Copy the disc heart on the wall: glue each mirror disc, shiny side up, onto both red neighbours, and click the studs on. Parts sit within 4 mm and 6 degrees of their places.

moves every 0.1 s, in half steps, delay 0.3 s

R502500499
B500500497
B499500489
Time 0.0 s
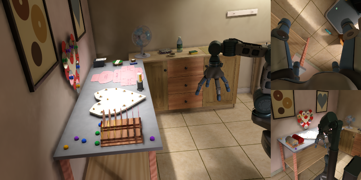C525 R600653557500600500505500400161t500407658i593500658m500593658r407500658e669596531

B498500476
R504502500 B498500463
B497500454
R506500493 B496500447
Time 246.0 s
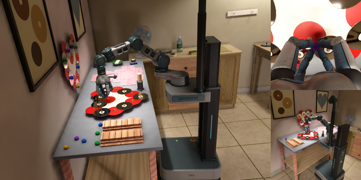C525 R425680640501600500419500442023t500480657i521500657m500521658r479500658e490597666

R477526535
R491516513
hold
R500500500501500502500
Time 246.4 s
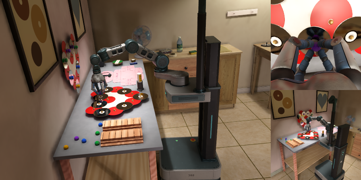C525 R414684657501600499419501442023t500480657i521500657m500521658r479500658e483603672

hold
hold
R500510500t500512494i483501491m500480489r519501490
R498518501t500517491i474501486m500472484r527501485
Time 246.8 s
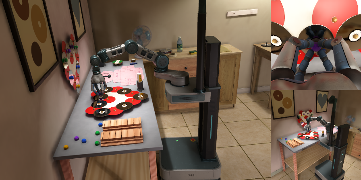C525 R413686658500600500419500442023t500480657i521500657m500521658r479500658e482604673

R497522499t500518491i473501485m500471483r528501484
R499522498t500518491i473501485
R502520499i474501485
R500522500
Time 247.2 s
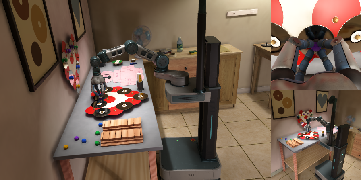C525 R413688658500600500419500442022t500480657i520500657m500521658r480500657e481605673

R498528501
R500534500
R500534500
hold
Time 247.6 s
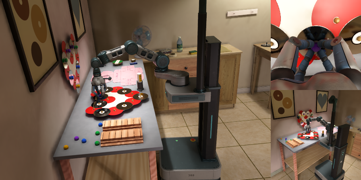C525 R413690658499600500419499442021t500481657i520500657m500520657r480500657e481606673

hold
R498522501
R500512500
R500502500
R500494500e501504502
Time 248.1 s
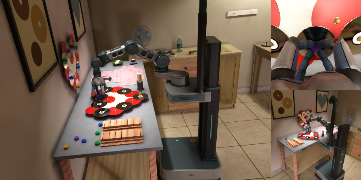C525 R413690658499600500419499442021t500481657i520500656m500520657r480500657e481606673

R500494500
Rt500516492i477500487m500475486r524500486
Rt500517491i475500486m500473485r526500485
Rt500518490i474500484m500472483r528500483
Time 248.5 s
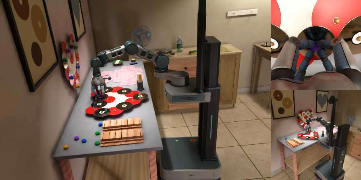C525 R413690658500600500419500442021t500480657i520500657m500520657r480500657e481606673

Rt500514493i480500489m500478488r521500488
Rt500505498i493500497m500492497r507500497
Rt500499500i501500500m500501500r499500500
Rt500497500i503500500m500503500r497500500
Rt500495500i505500500m500505500r495500500
Rt500490500i509500500m500509499r491500499
Rt500492500i507500500m500507500
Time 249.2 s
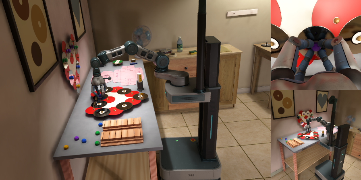C525 R413690658500600500419500442025t500479657i522500657m500522658r478500658e481606673

Rt500496500r495500500
R500498500m500501500
R500482500
R501464502
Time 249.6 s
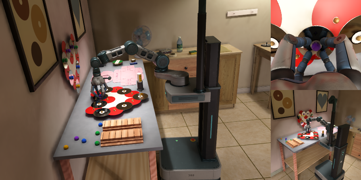C525 R413689658500600500419500442041t500470657i529500657m500530658r470500657e481606673

R509438500
R518416500
R535402499
R549402501
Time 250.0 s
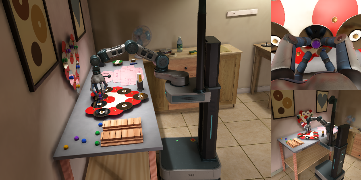C525 R413684658500600500419500442041t500470657i530500657m500530658r469500657e482604673

R552408502
R547418502
R535440499
R524460500
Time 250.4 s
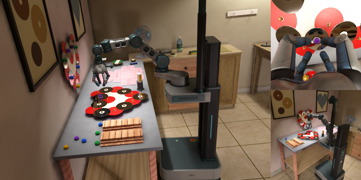C525 R421664658499600500419499442041t500470657i530500657m500530657r469500657e490594675

R512482501
hold
hold
hold
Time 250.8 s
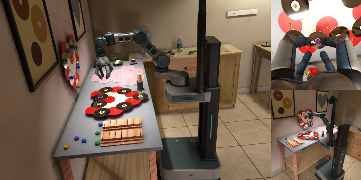C525 R428652658499600500419500442041t500470657i530500657m500530657r469500657e498588676

hold
B499500504
B496500511
B494500520
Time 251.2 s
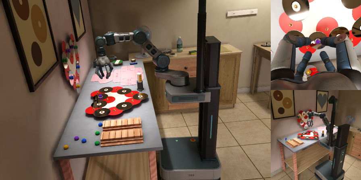C525 R428652658500600500419500442041t500470657i530500657m500530657r469500657e498587676

B491500528
R501500497 B489500535
B487499542
R501498497 B484499549
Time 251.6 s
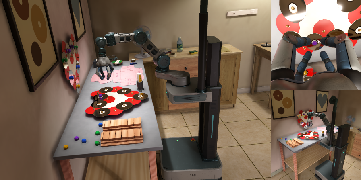C525 R430652653500600500420500440041t500470657i530500657m500530657r469500657e499588674

B482499554
B481499559
R500500500 B479499565
B477498570
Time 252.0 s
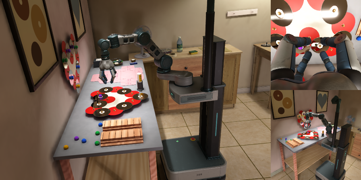C525 R437652633500600500429500430041t500470657i530500657m500530657r469500657e504587662

B476498574
R502500499 B476498576
B475498577
R500500500 B474498580
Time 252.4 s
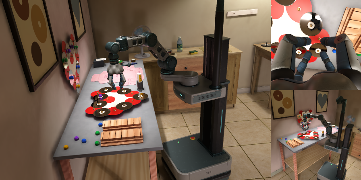C525 R458652601500600500446500416041t500470657i530500657m500530657r469500657e514588646

R502498499 B473498581
B473498581
B474498580
B475498579
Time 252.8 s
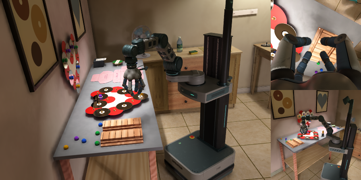C525 R483652575500600500465500406041t500470657i530500657m500530657r469500657e530588630

B475498576
B476498573
B477498570
B478498566
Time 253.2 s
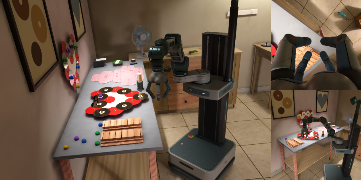C525 R524652551500600500493500400041t500470657i530500657m500530657r469500657e551588618

B480498560
R498500501 B482498554
B484499549
R498500501 B486499542
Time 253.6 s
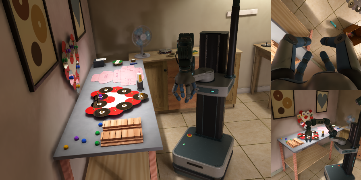C525 R559652541500600500515500401041t500470657i530500657m500530657r469500657e572588612

B488499536
R498500501 B491499530
B493499522
B496499514
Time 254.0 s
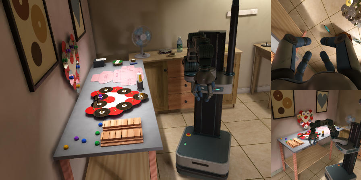C525 R583652539500600500529500404041t500470657i530500657m500530657r469500657e587588611

R496500502 B499499507
B505499507
B516499516
B529500530
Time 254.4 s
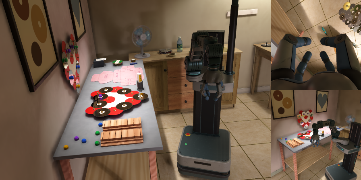C525 R593652539500600500534500406041t500470657i530500657m500530657r469500657e593587611

R502504495 B541501546
R505502496 B551502555
B557503559
R501500497 B560504562
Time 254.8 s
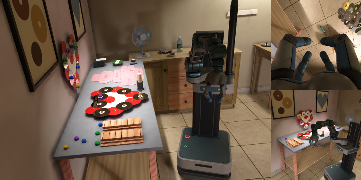C525 R596652529500600500539500408041t500470657i530500657m500530657r469500657e593587604

B560504561
B558504556
B552503550
R498500501 B543503541
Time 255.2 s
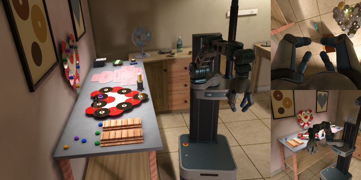C525 R618652500500600500554500416041t500470657i530500657m500530657r469500657e602587575

B532502530
B519502517
R495498503
B502501494
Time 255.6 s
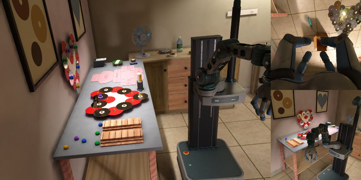C525 R640652479500600500565500424041t500470657i530500657m500530657r469500657e614588549

B503501487
R501502497 B505501480
B507501474
R498498501 B510501468
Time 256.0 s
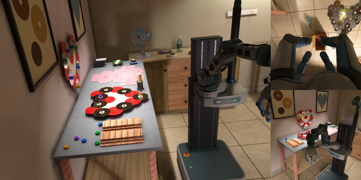C525 R641651477500600500566500425041t500470657i530500657m500530657r469500657e616587544

B512501462
B513501455
R498500501 B515501449
B517500443
